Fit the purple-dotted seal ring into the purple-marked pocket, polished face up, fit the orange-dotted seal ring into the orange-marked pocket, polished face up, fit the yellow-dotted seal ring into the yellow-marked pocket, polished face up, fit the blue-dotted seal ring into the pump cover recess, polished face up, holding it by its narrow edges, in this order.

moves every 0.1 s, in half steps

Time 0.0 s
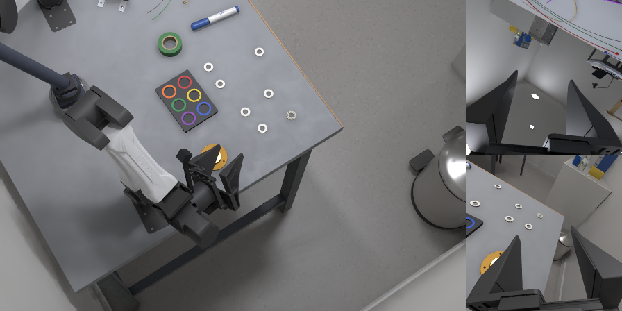C571 R505864380568523570567443453075 L431864527596522516479523595075

R500500500500500500460
R500498500498496498500
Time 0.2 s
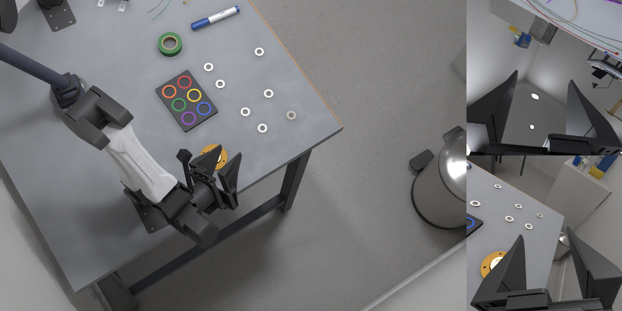C571 R505864380568523570568442454053 L431864527596522516478523595075

R500496502498492496500
R502496504495484492500
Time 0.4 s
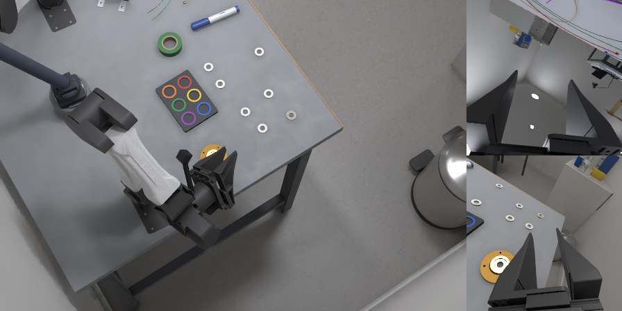C571 R505864380566523572568441456035 L431864527596522516478523595075

R501496510489476487500
R501500514483470485500
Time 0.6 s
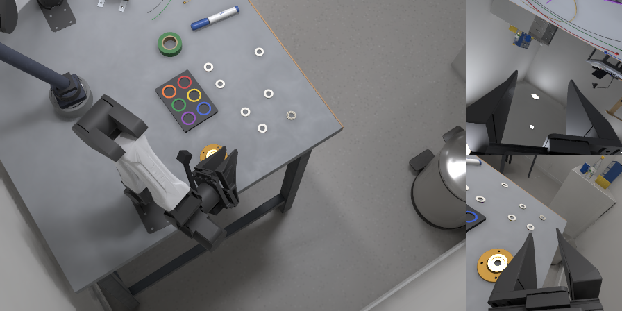C571 R505864381561523576568436465035 L431864527596522516478523595075

R499506516479468485500
R499512518479468485500
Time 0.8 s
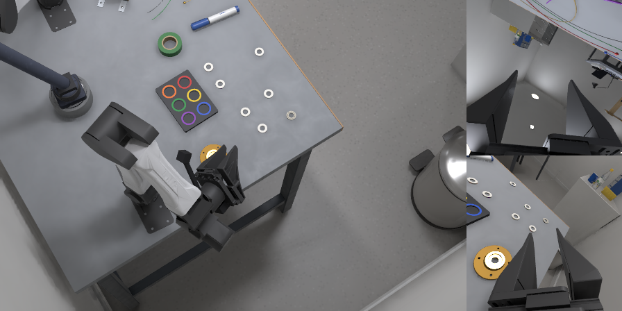C571 R505864382555524580568432473035 L431864527596522516478523595075

R499512522479466485500
R498512524479466485500
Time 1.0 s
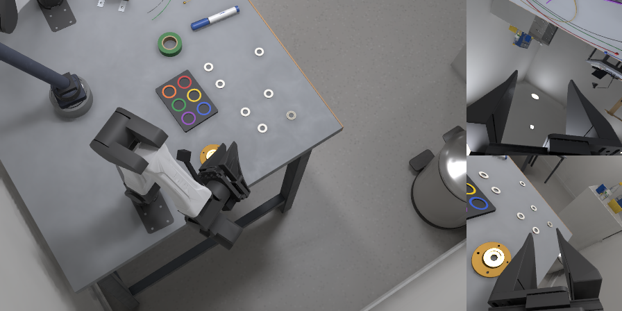C571 R505865385545527585565425489035 L431864527596522516478523595075

R501512522479466483500
R501512522479468483500
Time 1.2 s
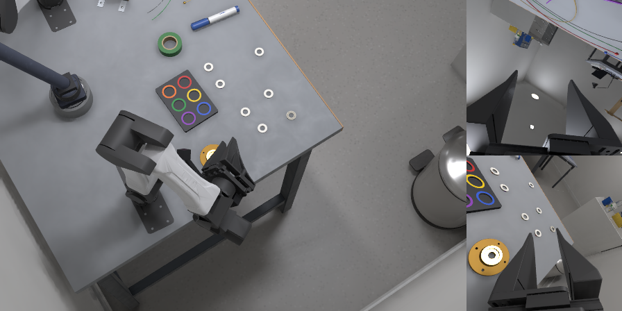C571 R505866387540529587562422498035 L431864527596522516478523595075

R500510524479468485500
R498510526479468485500
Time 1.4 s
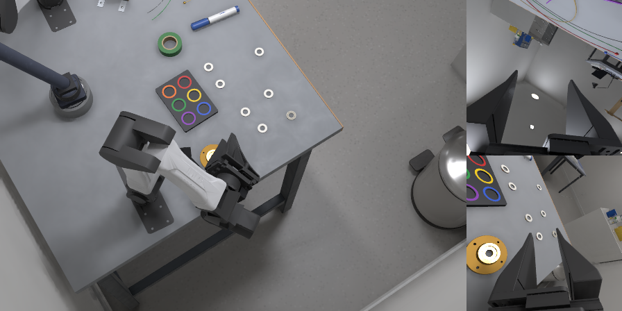C571 R504867390530534589555418512035 L431864527596522516478523595075

R498512528479466483500
R498514528479466483500
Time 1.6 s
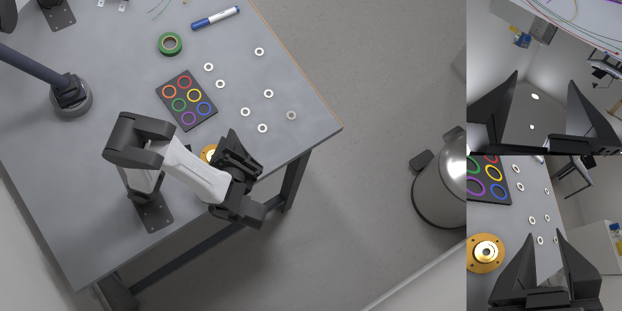C571 R504868392522538590548415524035 L431864527596522516478523595075

R498512528481468483500
R498512528479468483500
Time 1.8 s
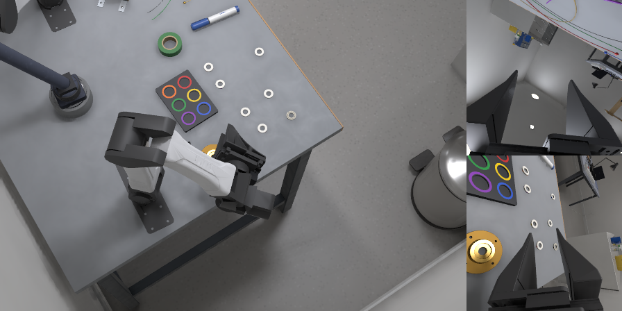C571 R503869394516541590542415531035 L431864527596522516478523595075

R502512530479468483500
R506512532479466479500
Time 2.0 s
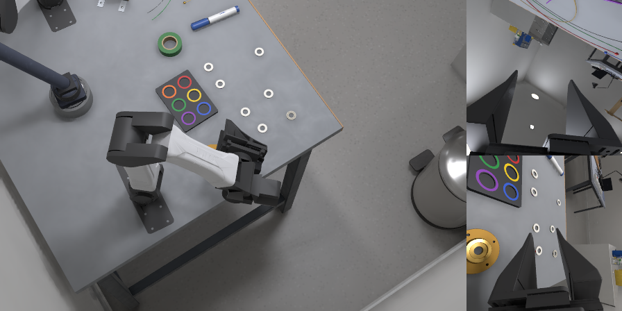C571 R502870398507547588532415543035 L431864527596522516478523595075

R506514530480466477500
R508516531478466474500
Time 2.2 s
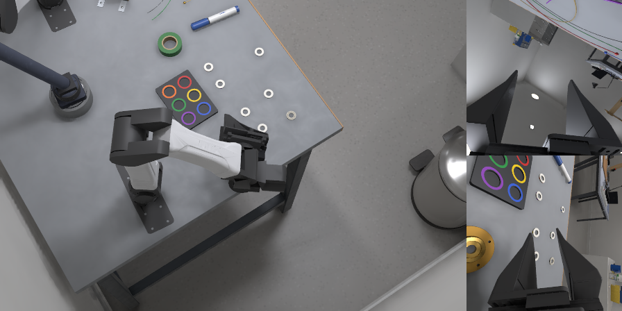C571 R501871401499552585521417551035 L431864527596522516478523595075

R508516529478466476500
R510516531480466477500
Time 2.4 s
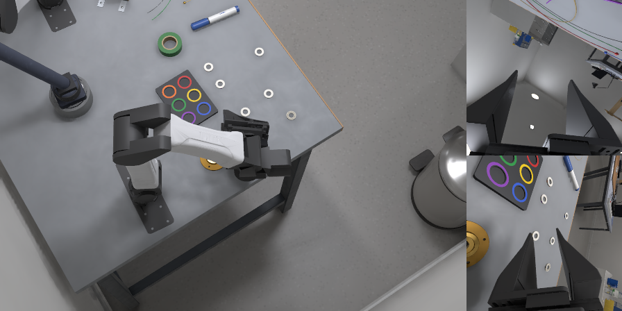C571 R501872404493558581509419559035 L431864527596522516478523595075

R508514533480468477500
R506514532482468477500
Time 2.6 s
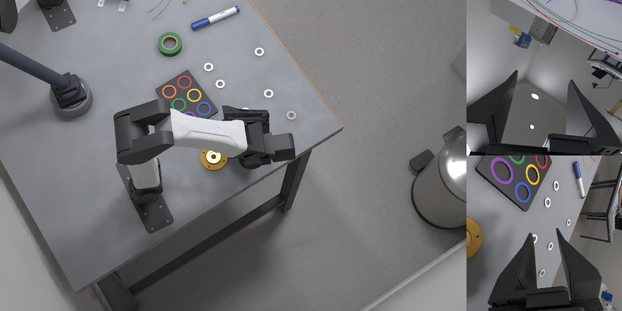C571 R501873407489564576498423564035 L431864527596522516478523595075

R506512530482468477500
R506514530482468477500
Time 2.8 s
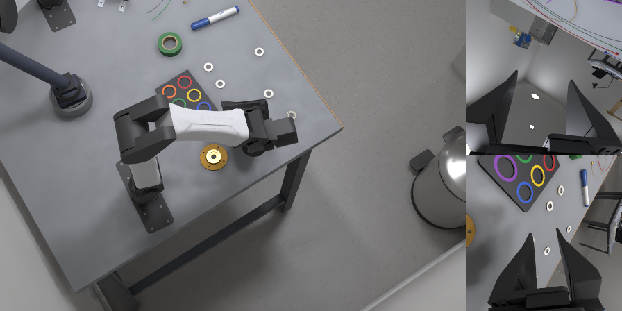C571 R501874410485569571486427567035 L431864527596522516478523595075

R504514530481468479500
R504516532481466479500
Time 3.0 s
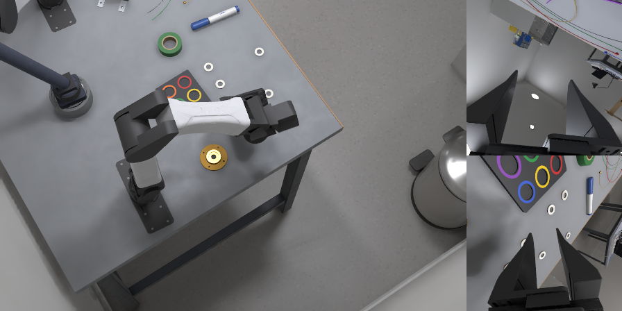C571 R500875413483574565474433569035 L431864527596522516478523595075

R502516534479466479500
R500516534479466479500
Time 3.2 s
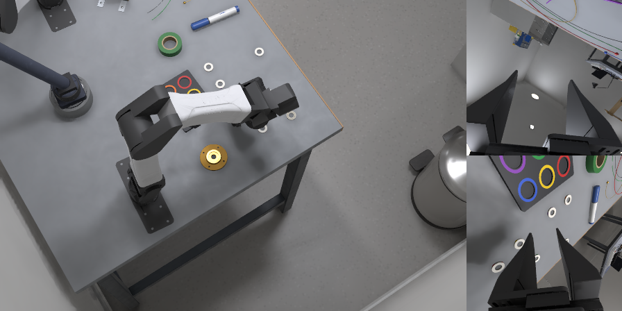C571 R500876415481578560464438570035 L431864527596522516478523595075

R500514532479466481500
R500516530479466481500
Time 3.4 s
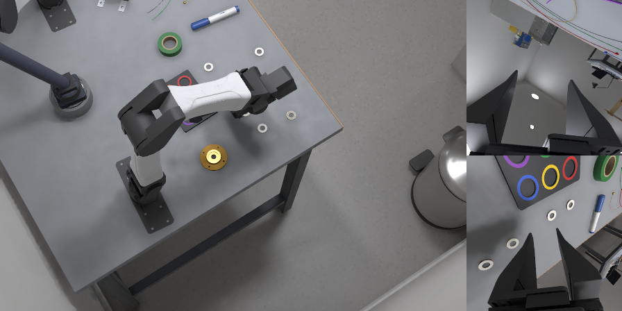C571 R500878418481583553452445569035 L431864527596522516478523595075

R498516530477466482500
R496516528477466482500
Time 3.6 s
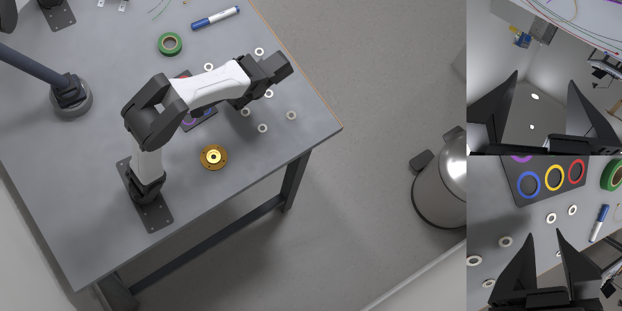C571 R500879422481588543439455565035 L431864527596522516478523595075

R496514528479466483500
R496514526479466483500
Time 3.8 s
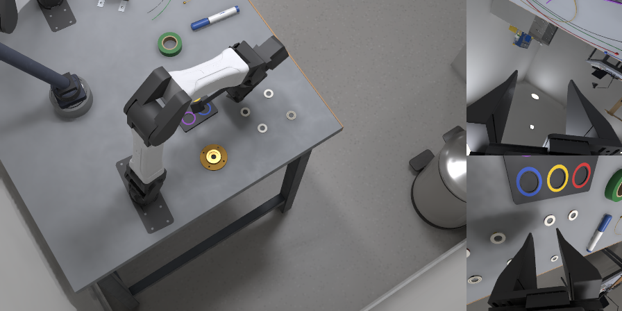C571 R499881425482592536430463560035 L431864527596522516478523595075

R496516528479464483500
R496518526477464480500
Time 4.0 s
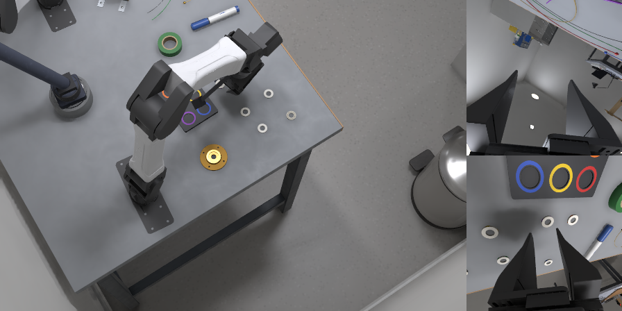C571 R499882428484595528421471554035 L431864527596522516478523595075

R496518526477466480500
R494518524477466482500
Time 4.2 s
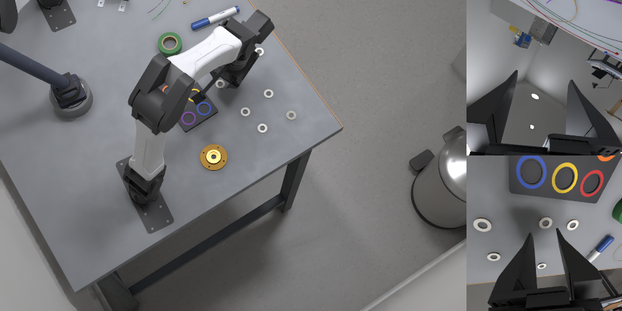C571 R499884430488597520414480547035 L431864527596522516478523595075

R495518522479466483500
R495518518479466483500
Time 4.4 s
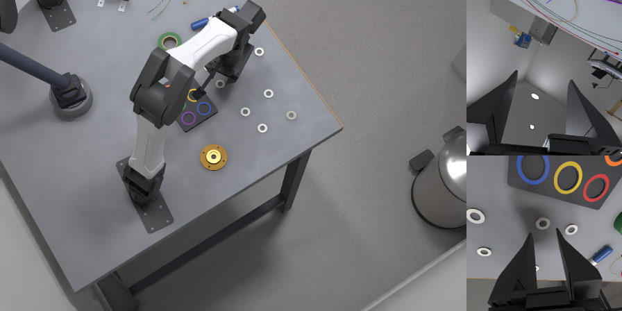C571 R498885432493599512408488538035 L431864527596522516478523595075

R495516516481468485500
R497514512483474487500
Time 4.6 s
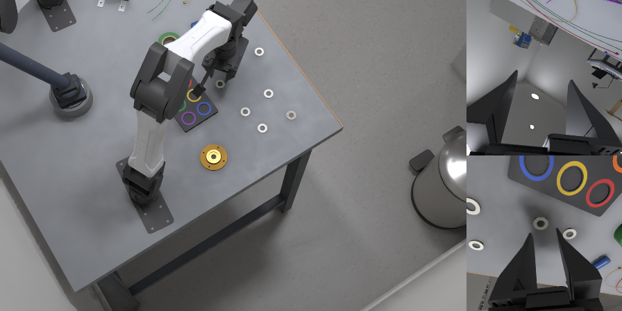C571 R498887434497600507404495529035 L431864527596522516478523595075

R498512506487480489500
R502510506491486491500
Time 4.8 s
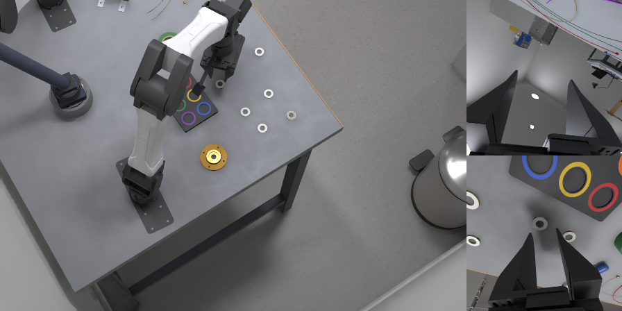C571 R497887434500600504403499525035 L431864527596522516478523595075

R503508508494490494500
R505506508
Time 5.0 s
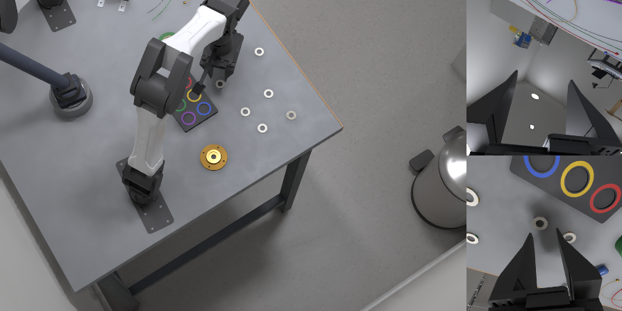C571 R498888435502600502402501522035 L431864527596522516478523595075

R504504506498494498500
hold
